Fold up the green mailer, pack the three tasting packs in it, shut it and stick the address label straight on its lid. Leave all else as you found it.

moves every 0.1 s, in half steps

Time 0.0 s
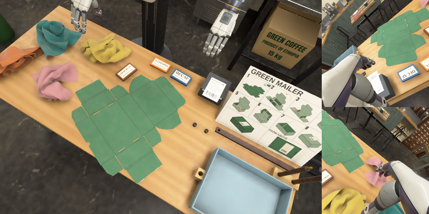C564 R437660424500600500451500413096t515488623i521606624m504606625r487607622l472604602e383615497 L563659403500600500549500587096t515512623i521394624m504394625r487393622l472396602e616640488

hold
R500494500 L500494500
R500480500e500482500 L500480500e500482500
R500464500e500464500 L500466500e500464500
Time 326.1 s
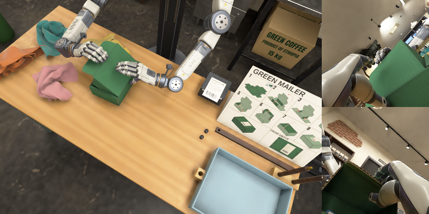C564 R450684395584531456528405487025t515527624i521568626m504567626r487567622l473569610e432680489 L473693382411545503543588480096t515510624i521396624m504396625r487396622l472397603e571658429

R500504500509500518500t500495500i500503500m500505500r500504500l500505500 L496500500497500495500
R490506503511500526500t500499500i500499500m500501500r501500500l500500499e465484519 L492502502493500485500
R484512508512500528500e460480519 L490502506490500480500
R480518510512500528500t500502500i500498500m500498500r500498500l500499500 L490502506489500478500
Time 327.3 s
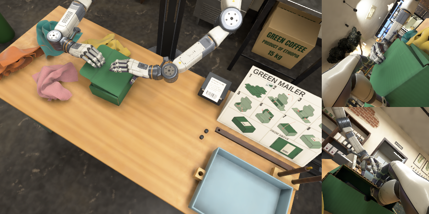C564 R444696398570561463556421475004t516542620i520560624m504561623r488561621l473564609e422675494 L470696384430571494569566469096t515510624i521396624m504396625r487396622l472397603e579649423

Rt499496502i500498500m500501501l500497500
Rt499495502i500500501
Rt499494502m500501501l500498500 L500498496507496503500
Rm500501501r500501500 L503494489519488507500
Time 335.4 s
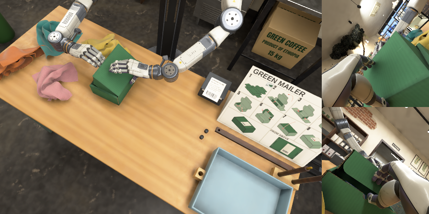C564 R443697399571559461554419475029t515525624i521570625m504569625r488571622l473573610e423675494 L469695384430571494570566472096t515511623i521396624m504396625r487396622l472397603e580649422

R498506501t500498500m500501500
R500502500501500502500m500501500 Lt502499501
L500502500500500500500
hold
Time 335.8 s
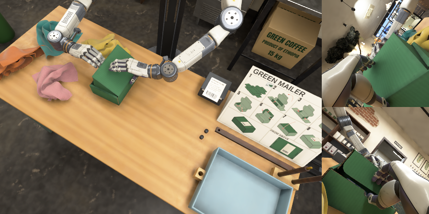C564 R443697399569561462556421474031t515524624i521569625m504570625r488571622l473573610e422675494 L469695384431572494570564467096t515511623i521396624m504396625r487396622l472397603e579648422

R500504500501502502500i500502501 L498502501498500497500
R500510500503504505500 L497502502496500493500t501498501
R498514501503504510500 L495504503494500490500
R498516501503502510500 L495504503496500489500
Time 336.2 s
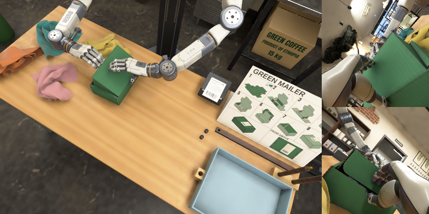C564 R442699399566564461558423472031t515523624i521569626m504570625r488571622l473573610e422675496 L469696385434575491573559465096t516511623i521396624m504396625r487396622l472397603e579646421

R498514501503500510500 L496504500496500489500
R496514500505500509500i500502500 L496504500497500490500
R485508507504500507500 L493504504496500489500t500498501
R469500514 L493506504493500485500
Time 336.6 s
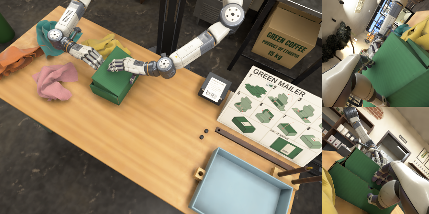C564 R441702400562569463562428470032t515523624i521570625m504570625r488571622l473573610e421674496 L468697385441580489577552464096t516510624i521395624m504396625r487396622l472397603e578642419

R462486518 L491506505491500482500i500501501
R464472517i499500500 L491510505490500480500t499500500
R471462513i500499500 L490510503489500478500
R478456511 L492512502488500477500
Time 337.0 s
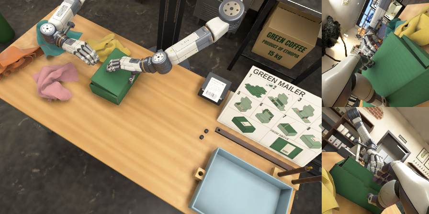C564 R434697404562569463562428470032t515523624i521571626m504570625r488571622l473573610e417671499 L467699386452586483584538461096t515509624i521395624m504396625r487396622l472397603e575635417

R484452508e478482513 L492512502488500477500t500501500i501502501
R485452507e477480512 L494512501488500477500
R489466504 L495510503489500478500e469462495
R494484501 L495508503491500482500e474474499
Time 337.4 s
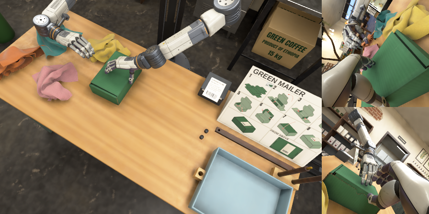C564 R430688405562569463563428469032t515523624i521570626m504570625r488571622l473573610e413668501 L466701386467591476588521458096t515510624i521396625m504396625r487396622l472397603e569626415

L498506501496500489500e484486500
L499504498497500495500i500501500
L507488496498500497500e507492496
R500500500 L518462491e524478490
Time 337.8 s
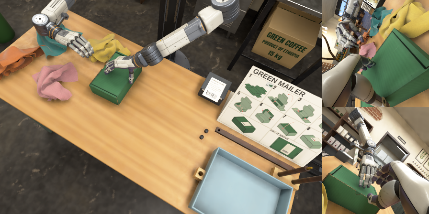C564 R430687405562569464562428469032t515523624i521570626m504570625r488571622l473573610e413667501 L466701386472592473589515457096t515510624i521399626m504396625r487396622l472397603e567624415

L530446484e539466488
L538446482i500495499
L544450480
L545454478
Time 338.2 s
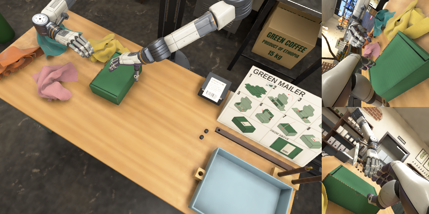C564 R430687405562569463562428470032t515523624i521570626m504570625r488571622l473573610e413667502 L474690382472592473589515458096t515510624i521398625m504396625r487396622l472397603e576617413

L534468482
L516484492
hold
hold
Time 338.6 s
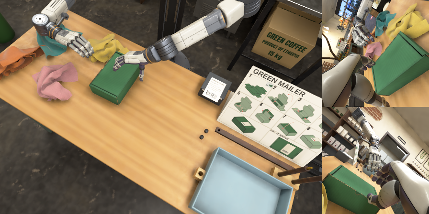C564 R430687405562569463562428470032t515523624i521570626m504570625r488571622l473573610e413667501 L478686380472592473589515458096t515510624i521397625m504396625r487396622l472397603e580614412

hold
R502500499 L501500497
R505500497 L505500497 B500500499
R506500494500498500500 L508500498500498500500 B500500497
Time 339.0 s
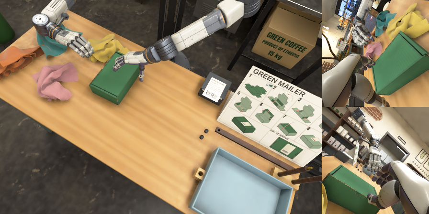C564 R431687405562569463562428469032t515523624i521570626m504570625r488571622l473573610e413667501 L479686380472592473589515457096t515510624i521397625m504396625r487396622l472397603e581614412

R509500492 L511500496 B500499494
R513500490500496500500 L515500493500496500500 B499499493
R515500486 L519500493 B499499492
R518500484500496500500 L524500493500496500500 B500498490
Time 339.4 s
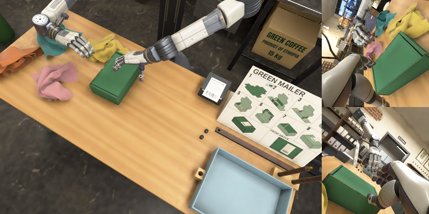C564 R430687405562569464562428470032t515523624i521570626m504570625r488571622l473573610e413668501 L479686380472592473589515458096t515510624i521397625m504396625r487396622l472397603e581613411

R524500481500496500500 L526500489500496500500 B499498488
R524502478500494500500 L528502488500494500500 B499498487
R527500479500494500500 L533500489500494500500 B499498486
R530500477500494500500 L537500487500494500500 B499498484
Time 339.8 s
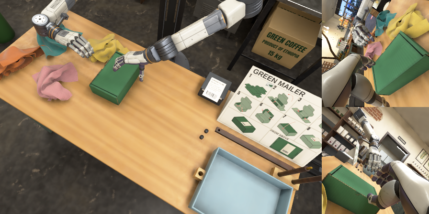C564 R430687405562569464563428470032t515523624i521570626m504570625r488571622l473573610e413669501 L478686380472592473589515458096t515510624i521396625m504396625r487396622l472397603e581612409

R534500475500494500500 L539500488500494500500 B499497483
R536500471500492500500 L541500487500492500500 B499497482
R536500471500492500500 L544502483500492500500 B499497480
R540500469500492500500 L545500482500492500500 B499497479
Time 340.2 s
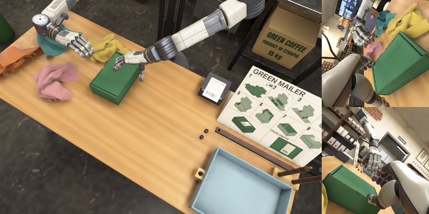C564 R431687405562569464563428470032t515523624i521570626m504570625r488571622l473573610e413670501 L479686380472592473589515458096t515510624i521396625m504396625r487396622l472397603e581610407

R541500468500492500500 L549500484500492500500 B499497479
R543500467500492500500 L551498483500490500500 B499497478
R545500466500492500500 L552500482502490499500 B499496477
R545500463500490500500 L554500481502490499500 B499496476
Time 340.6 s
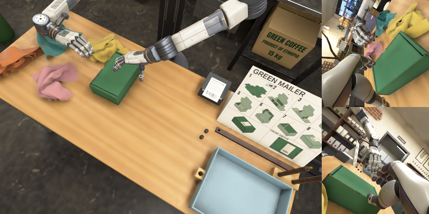C564 R431687405562569464562428469032t515523624i521570626m504570625r488571622l473573610e414670501 L478686380472592473590515458096t515510624i521396625m504396625r487396622l472397603e581609404

R545500463500490500500e512496458 L554500481500490500500 B499496476
R547500465500490500500 L557500482500490500500 B499496475
R548500464500490500500 L557500482500492500500 B499496475
R550500463500490500500 L559500481500490500500 B499496475
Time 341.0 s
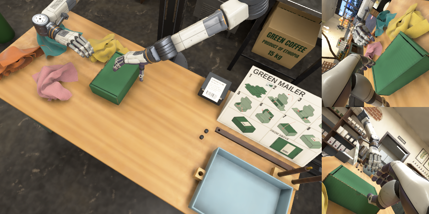C564 R430687405562569464562428469032t515523624i521570626m504570625r488571622l473573610e414670501 L478686380472592473589515458096t515510624i521396625m504396625r487396622l472397603e581607402

R550500463500490500500 L557500482500490500500 B500496475
R548500464500490500500 L557500482500490500500 B500496475
R548500464500490500500 L557502482500490500500 B499496475
R549500466500490500500 L557502482500490500500 B499496475
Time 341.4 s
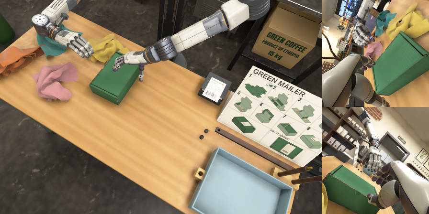C564 R430687405562569464562428469032t515523624i521570626m504570625r488571622l473573610e415669501 L478686380472592473589515458096t515510624i521396625m504396625r487396622l472397603e581605400

R548498467498492501500 L556498485500490500500 B500496476
R545498466498492501500 L553498484500492500500 B500496476
R545502466500490500500 L552502482500492500500 B500496477
R543500467500490500500 L551502483500492500500 B500496478
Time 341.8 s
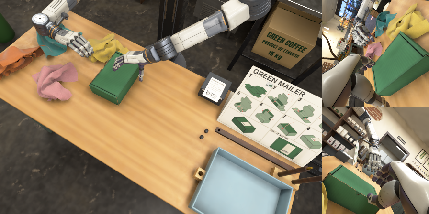C564 R430687405562569463562428470032t515523624i521570626m504570625r488571622l473573610e416668500 L478686380471592473589515457096t515510624i521396625m504396625r487396622l472397603e581604399

R542500470500492500500 L549500484500490500500 B500497479
R539500472500492500500 L548500487502492499500 B500497479
R537500473500492500500 L546500486501492497500 B500497480
R536500474500494500500 L543500486500492500500 B500497482
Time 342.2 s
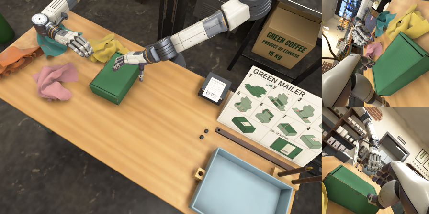C564 R430687405562569463562428470032t515523624i521570626m504570625r488571622l473573610e417666500 L478686380472592473589515458096t515510624i521396625m504396625r487396622l472397603e580603398

R532500476500494500500 L538500489500494500500 B500497483
R531500479500494500500e508488474 L536502490500494500500 B500497484
R530498480500494500500 L533500489500494500500 B500498485
R526500482500494500500 L530498491500494500500 B500498487
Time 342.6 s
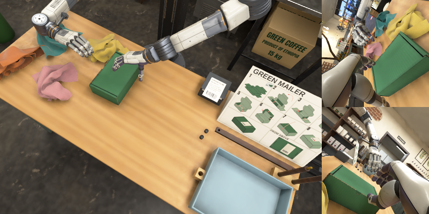C564 R430687406562569463562428469032t515523624i521570626m504570625r488571622l473573610e417663500 L478686380472592473589515457096t515510624i521396625m504396625r487396622l472397603e580603397

R523500484 L525498492 B500498489
R520500486500496500500 L523500491500496500500 B500498490
R514500489 L517502494 B500499492
R511500491500498500500 L514500496500498500500 B500499493
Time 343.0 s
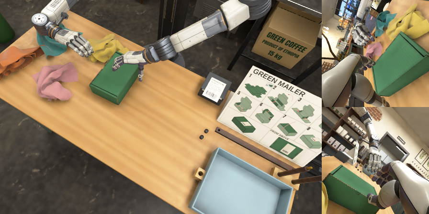C564 R430687406562569463562428470032t515523624i521570626m504570625r488571622l473573610e417662499 L477686380472592473589515457096t515510624i521396625m504396625r487396622l472397603e579603397

R509500492 L512500497500498500500 B500499495
R509500495500498500500 L508500498 B500499497
R503500498
L502500499
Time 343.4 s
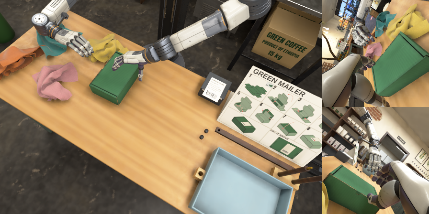C564 R430687406562569463562428470032t515523624i521570626m504570625r488571622l473573610e417661499 L477686380472592473589515457096t515510624i521396625m504396625r487396622l472397603e579603397

hold
R500500500
hold
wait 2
Li501499500r500503500
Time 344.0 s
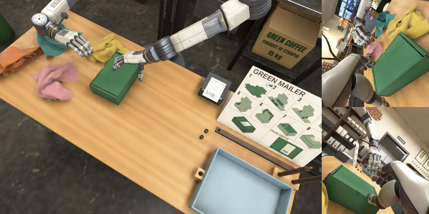C564 R430687406562569463562428470032t515523624i521570626m504570625r488571622l473573610e417661499 L478686380472592473589515457096t515510624i521396625m504396625r487396622l472397603e580603397

Lt500501500m501499500r500527498l501512505
Lt500502500i502498500m501498500r501555480l504542503
Li502499500m502498500r502556455l507561480
Lr503534451l505548456
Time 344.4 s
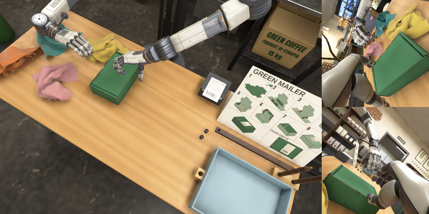C564 R430687406562569463562428470032t515523624i521570626m504570625r488571622l473573610e417661499 L478686380472592473589515457096t515511623i523395625m505395626r488451601l476441605e580603397

Ll503521457
Ll500502478
Ll501500494
Lr500500498l501500498
Lr500500498l501500498
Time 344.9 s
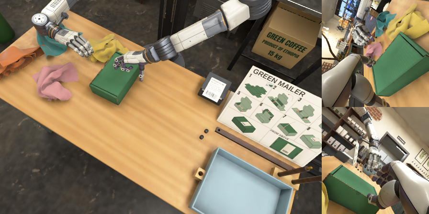C564 R430687406562569463562428470032t515523624i521570626m504570625r488571622l473573610e417661499 L478686380472592473589515457096t515512623i524395624m506394626r490461568l479462562e580603397

Lr500500498
hold
Lr500499499l500499499
L496498498501498502500t500490502i500507501m500505500r500499499l500499499
L480486482500490512500t500482502i500514501m500511500r500499499
L459474464500480523500t500484501i500513500m500511500
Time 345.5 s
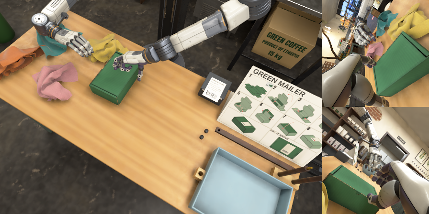C564 R430687406562569463562428470032t515523624i521570626m504570625r488571622l473573610e417661499 L476685379469591473590518460087t515503625i523403626m506399626r490460567l479461560e580604397

L455466452500474528500t500489500i500511500m500511500
L462466448502472527500t500489500i500511500m500512500
L471466445501472525500t500486500i500512500m500512500
L478470441501470525500t500487500i500511500m500512500
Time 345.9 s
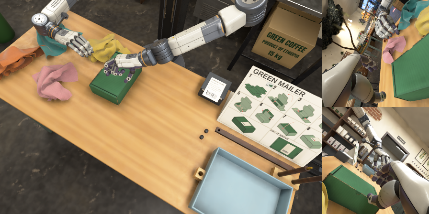C564 R430687406562569463562428470032t515523624i521570626m504570625r488571622l473573610e417661499 L467677368459585467591536478055t515487625i523418626m506415626r490460566l479461560e580610397

L486472438502468522500t500496500m500512500
L495476438504466521500t500498500i500505500m500505500
L503476435502466520500t500498500i500504500m500506500
L511482433503466517500t500494499i500504499m500503499r500500499l500500499
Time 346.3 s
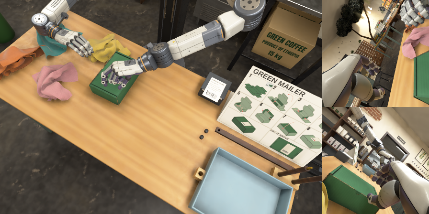C564 R430687406562569463562428470032t515523624i521570626m504570625r488571622l473573610e417661499 L465672354455579458587550501040t515481625i523426625m506425626r490460566l479461560e580616398

L520484432505466516500t500498500i500502500m500503500
L525490433507464515500m500501500
L535494434507464512500
L541498436506464510500r500500501e503494501
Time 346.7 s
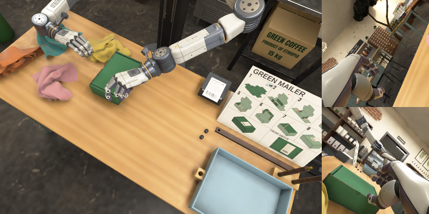C564 R430687406562569463562428470032t515523624i521570626m504570625r488571622l473573610e417661499 L471669339459577451578558525036t515478625i523428625m506428625r490460566l479461559e581618398

L549504438508464509500e499492498
L553508440510464508500
L559512443511464507500
L565518445512462504500
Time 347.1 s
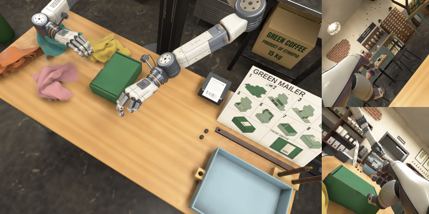C564 R430687406562569463562428469032t515523624i521570626m504570625r488571622l473573610e418661499 L482671326467578447565560548036t515479625i523428625m506428625r490460566l479461559e582617398

L569522451514464503500
L574524455515464502500
L578528460515464502500e508490502
L582532465517466501500e508488502
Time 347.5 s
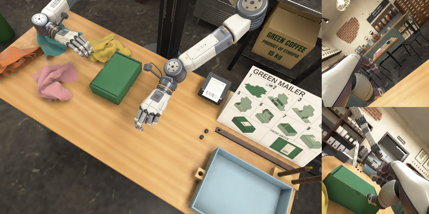C564 R430687406562569463562428470032t515523624i521570626m504570625r488571622l473573610e417661499 L496675317478583448550555567036t515479625i523428625m506428625r490460566l479461559e583616399

L581534472519466500500e508494502
L586538476519466500500e508494502
L587540482521468499500
L589540488521468499500
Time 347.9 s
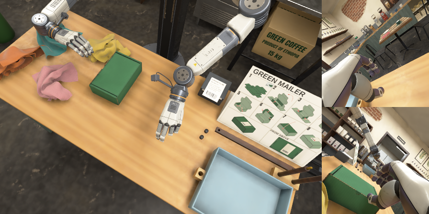C564 R430687406562569463562428470032t515523624i521570626m504570625r488571622l473573610e417662499 L514683312489589456531545584036t515479625i523428625m506428625r490460566l479461559e585614399

L588542496523468500500
L590544502523470500500
L590544506526472501500
L590546513526472501500
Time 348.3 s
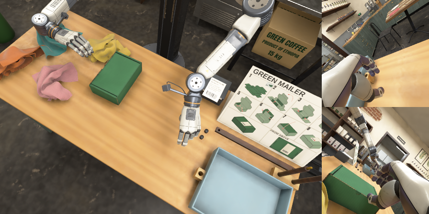C564 R430687406562569463562428470032t515523624i521570626m504570625r488571622l473573610e417662499 L535694312498596472508528596036t515479625i523428625m506428625r490460566l479461559e589614401

L589544519526472501500e516494507
L587544524528472500500
L585540528529474501500
L578538532528478504500
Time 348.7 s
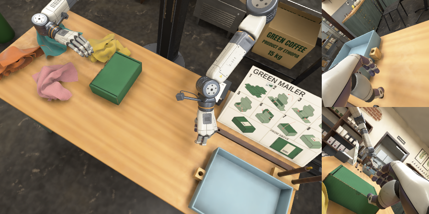C564 R430687406562569463562428470032t515523624i521570626m504570625r488571622l473573610e417662499 L554703317501600492488508599036t515479625i523428625m506428625r490460566l479461559e593614402

L550524521518486503500
L517510509507494500500
hold
hold
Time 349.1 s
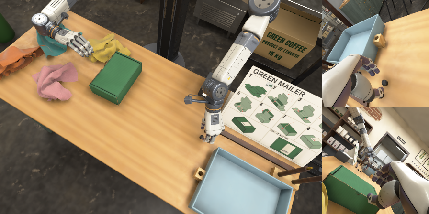C564 R430687406562569463562428470032t515523624i521570626m504570625r488571622l473573610e417662499 L560707320500600500482500598036t515479625i523428625m506428625r490460566l479461559e595614403

hold
hold
L500514500
L500530500
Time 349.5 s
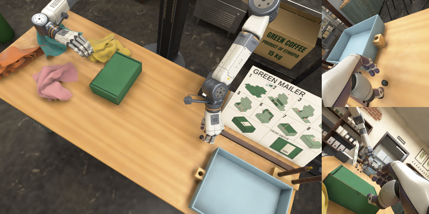C564 R430687406562569463562428470032t515523624i521570626m504570625r488571622l473573610e417662499 L560707320500600500482500598036t515479625i523428625m506428625r490460566l479461559e594614403

L500538500
L500538500
L500536500
L500534500e478512490
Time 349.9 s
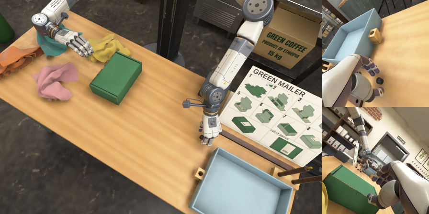C564 R430687406562569463562428470032t515523624i521570626m504570625r488571622l473573610e417662499 L561715320500600500482500598036t515479625i523428625m506428625r490460566l479461559e591618402

L498520501e483504491
L499506498e495500499
Le500506500
Lt501494500i500505500m500505500
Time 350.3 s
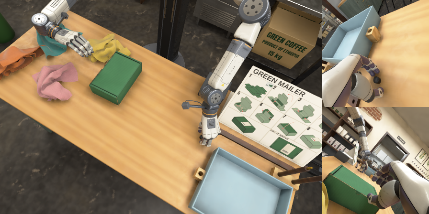C564 R430687406562569463562428470032t515523624i521570626m504570625r488571622l473573610e417661499 L560718320500600500482500598036t514479625i523428625m506428625r490460566l479461559e589619401

hold
Li500505500m500505500
Lt500494500i500505500m500505500
Lt500494500i500505500m500505500
